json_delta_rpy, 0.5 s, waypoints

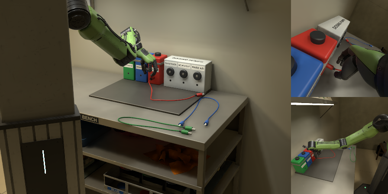R 461 -582 88, 17 -8 -98, -74 -67 -7, 28, tips 15 25 124, 24 68 125, 6 68 125, -10 40 66. Base. Camera -1329 18 654, 89 -29 -35, -31 -95 0

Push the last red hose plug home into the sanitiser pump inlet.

{"arm": {"position": {"x": -163.4, "y": -110.4, "z": 4.8}, "rotation": {"roll": -13.9, "pitch": 10.1, "yaw": -25.1}, "thumb": {"thumb_x": 0.1, "thumb_y": 0.0, "thumb_z": -0.2}, "index": {"index_x": 0.2, "index_y": -0.4, "index_z": 0.3}, "middle": {"middle_x": 0.0, "middle_y": -0.4, "middle_z": 0.2}, "ring": {"ring_x": 0.0, "ring_y": 0.0, "ring_z": 0.1}}, "base": {"forward": -0.1, "left": 0.0, "turn_left": 0.0}}
